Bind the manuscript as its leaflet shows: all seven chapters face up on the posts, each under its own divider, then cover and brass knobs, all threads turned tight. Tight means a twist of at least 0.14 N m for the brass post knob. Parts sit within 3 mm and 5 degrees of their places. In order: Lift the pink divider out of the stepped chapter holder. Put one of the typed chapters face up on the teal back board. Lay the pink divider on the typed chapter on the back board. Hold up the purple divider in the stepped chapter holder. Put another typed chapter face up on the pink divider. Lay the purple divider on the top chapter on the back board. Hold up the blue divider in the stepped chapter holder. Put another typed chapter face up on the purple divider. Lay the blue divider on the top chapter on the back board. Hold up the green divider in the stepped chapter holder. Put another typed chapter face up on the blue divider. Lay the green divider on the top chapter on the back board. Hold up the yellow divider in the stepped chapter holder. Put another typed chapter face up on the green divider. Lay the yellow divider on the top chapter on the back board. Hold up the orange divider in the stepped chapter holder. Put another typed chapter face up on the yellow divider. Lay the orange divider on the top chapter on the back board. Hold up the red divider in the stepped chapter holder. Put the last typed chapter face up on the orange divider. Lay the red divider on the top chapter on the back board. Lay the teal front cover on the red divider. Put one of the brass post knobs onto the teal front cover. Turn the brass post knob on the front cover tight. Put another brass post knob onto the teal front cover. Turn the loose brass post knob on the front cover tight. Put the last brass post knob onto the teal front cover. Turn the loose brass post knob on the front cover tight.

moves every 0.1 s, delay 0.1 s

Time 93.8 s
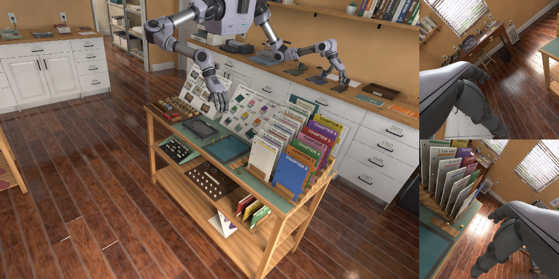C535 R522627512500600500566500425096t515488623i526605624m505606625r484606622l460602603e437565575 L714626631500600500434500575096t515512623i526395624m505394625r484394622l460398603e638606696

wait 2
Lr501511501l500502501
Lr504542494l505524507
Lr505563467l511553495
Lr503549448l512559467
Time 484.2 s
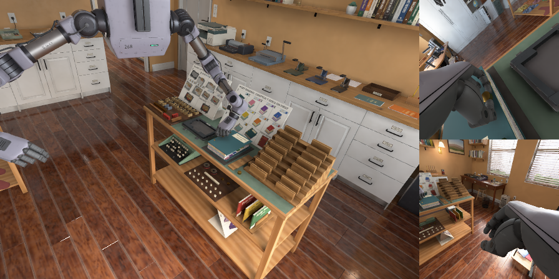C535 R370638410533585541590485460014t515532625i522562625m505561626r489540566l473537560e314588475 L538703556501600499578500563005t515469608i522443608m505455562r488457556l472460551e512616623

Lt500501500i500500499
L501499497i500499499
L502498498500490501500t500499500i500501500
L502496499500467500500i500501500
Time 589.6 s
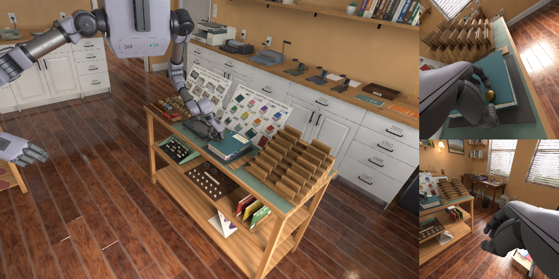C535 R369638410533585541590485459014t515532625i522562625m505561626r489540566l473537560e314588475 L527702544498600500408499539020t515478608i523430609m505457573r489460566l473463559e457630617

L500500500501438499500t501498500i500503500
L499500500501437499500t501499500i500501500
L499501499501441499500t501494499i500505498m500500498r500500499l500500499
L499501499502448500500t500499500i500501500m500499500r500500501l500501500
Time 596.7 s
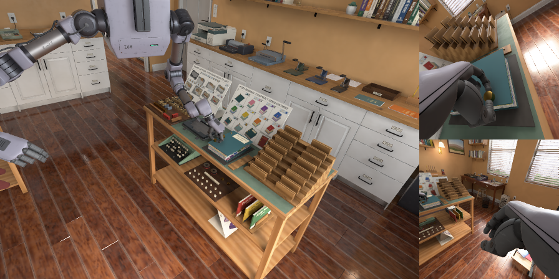C535 R369638410533585541590485460014t515532625i522562625m505561626r489540566l473537560e314588475 L527703543500600501415499552006t513469608i522440609m505456564r488459557l473461553e458630616

L502500498499557501500
L502500498500557501500
L501500498500557501500
L500500498500560501500
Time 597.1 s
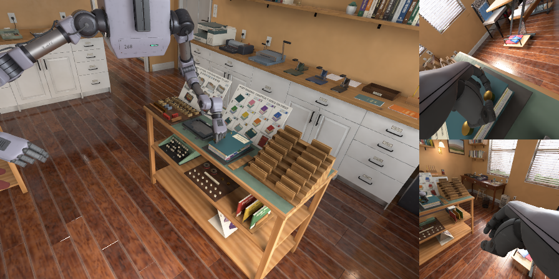C535 R369638410533585541590485460014t515532625i522562625m505561626r489540566l473537560e314588475 L527703543501600501479499598007t514469608i522440609m505455562r488458556l472461551e479625627

L500500498500562501500
L500500497500563501500
L499500497500552502500t504488495i499512494
L500500498500528502500t500499500i500501500
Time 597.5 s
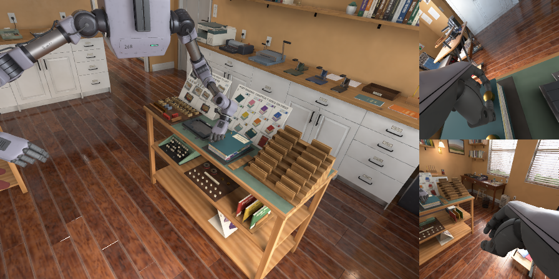C535 R370638410533585541590485460014t515532625i522562625m505561626r489540566l473537560e314588475 L527703542501600500552499585007t514469608i522439609m505455562r488458556l472461551e500625620

Lt499500500i500499500
L500499500t499500500
L500499500500488500500i500501500
L500499501500465500500i500501500
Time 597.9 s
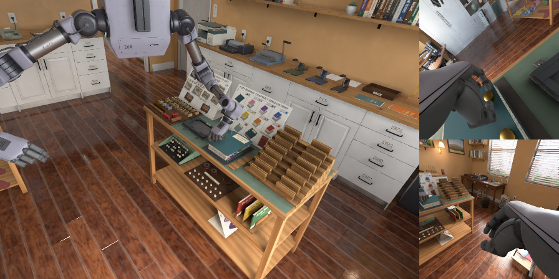C535 R369638410533585541590485460014t515532625i522562625m505561626r489540566l473537560e314588475 L527703542500600500579500561009t514471608i522438609m505455562r488458556l472461551e502626614

L500500503500447500500t500503500i500497500
L500500503500440500500t501507499i501492499m500501503r500501503l500501502
L500499501499438499500t502507500i501490499m500501506r500501505l500501504
L500499500499440499500t502503500i501493500r500501505l500501505
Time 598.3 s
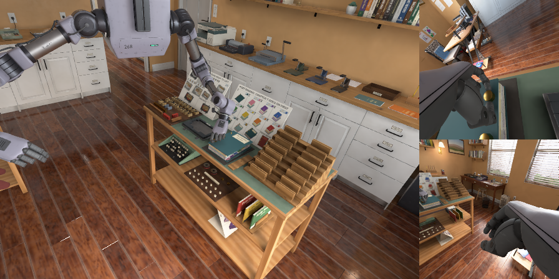C535 R370638410533585541590485459014t515532625i522562625m505561626r489540566l473537560e314588475 L527702543500600501537499593012t513473608i522436610m505455563r488458556l472461551e494623626

L499500500499443499500i500499501m500500506r500501506l500501505
L499500499500443499500m500500506r500501505l500501504
L498500500500444499500
L499500500501443498500m500500503r500500502l500500502
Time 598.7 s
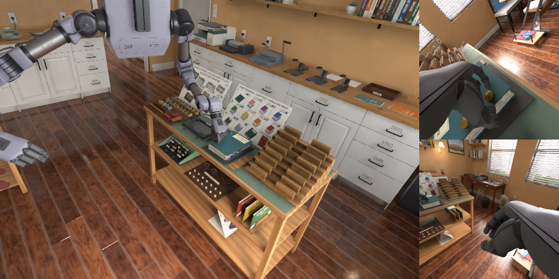C535 R369638410533585541590485459014t515532625i522562625m505561626r489540566l473537560e314588475 L527702543498600500445499584020t515477608i523429610m505457571r489460564l473462558e469627624

L499500500501441498500
L499500499501439498500
L500500499501439499500i500502500
L500500499501437499500t500499500i500502499
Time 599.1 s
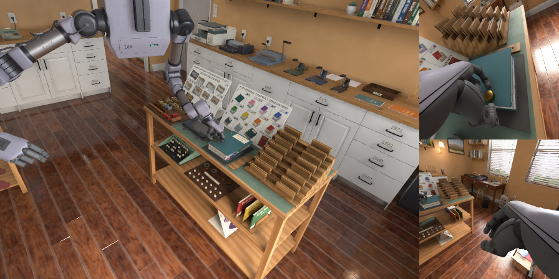C535 R369638410533585541590485459014t515532625i522562625m505561626r489540566l473537560e314588475 L527702543499600499401499516019t516477608i523430610m505457574r489460566l473462560e453632609

L499501499501438499500t500493498i499507497m500500498r500500498l500500498
L499501500502445500500t500498500i500501500m500500501r500501500l500500499
L500501500502455500500t500497499i500503499m500500499r500500499
L500500500502466500500t500503501i500498501m500500501r500500501l500500501
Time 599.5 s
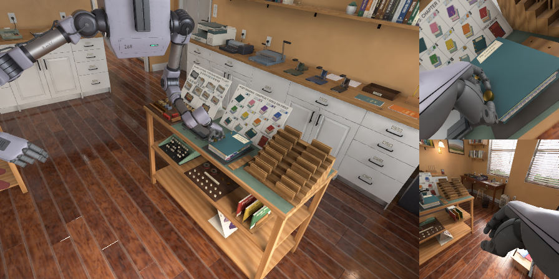C535 R369638409533585541590485459014t515532625i522562625m505561626r489540566l473537560e314588475 L526703543500600499423499436013t516473607i523435608m505457573r489460565l473462558e455637589

L499500499501476501500t500501500i500501500
L499500500501486501500t501493498i500507498m500500498r500500499l500500499
Lt500498501i500502501m500500501r500500501l500500501
Lt500497501i500503501m500500501r500500501l500500501
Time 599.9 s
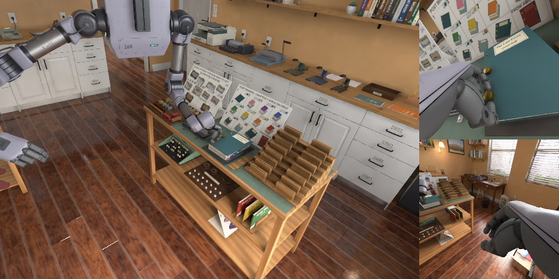C535 R369638409533585541590485459014t515532625i522562625m505561626r489540566l473537560e314588475 L526703543500600499452500412012t516473607i522436608m505457574r489460566l473462559e461638581

Lt500497499i500503499m500500501r500499500l500500501
L500500500500499500500t501488495i499511494m500500497r500500497l500500498
Lt502481491i498517489
L500500500500500500500i499518489m500500497r500500497l500500497
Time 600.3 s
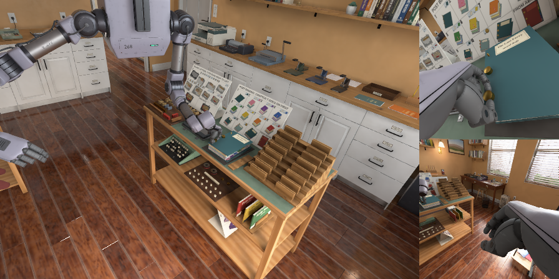C535 R369638409533585541590485459014t515532625i522562625m505561626r489540566l473537560e314588475 L526703543500600500453500412007t516470607i522438609m505457574r489459565l473462559e462638581

L500500500500503500500t503480491i498520489m500500497r500500497
L500500501500523500500i498520488m500500497r500500497l500500498
L500500501500545500500m500500497r500500497l500500498
L500501501500558500500t504479490m500500497r500499497l500500498
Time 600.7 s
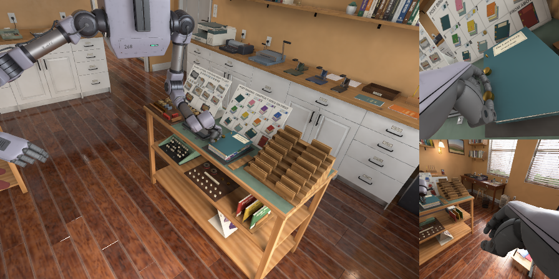C535 R370638409533585541590485460014t515532625i522562625m505561626r489540566l473537560e314588475 L527703543500600500443500418007t514469608i522439609m505456569r489460561l473462556e459638583

L501501501500562500500
L501501501499563500500m500500497r500499498l500499498
L501501501499563500500
L502501501499562500500
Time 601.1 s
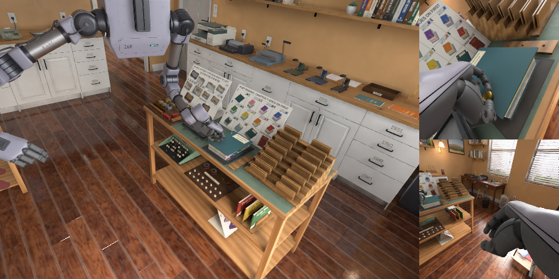C535 R369638409533585541590485460014t515532625i522562625m505561626r489540566l473537560e314588475 L527703543500600501401500489007t514469608i522439609m505456566r488459558l473462554e452634601

L502501501499561500500t505479490m500499498r500499498l500499498
L502501500499557500500
L502501500500557500500
L502501499500556500500
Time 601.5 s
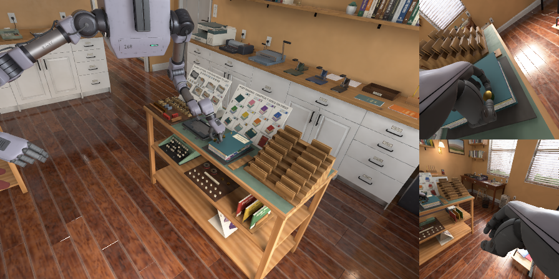C535 R369638410533585541590485460014t515532625i522562625m505561626r489540566l473537560e314588475 L527703543500600501427500569007t515469608i522439609m505456563r488458556l472461551e462629620

L501501499499557501500
L501501499500557502500
L501501498500560501500
L500501498500557501500
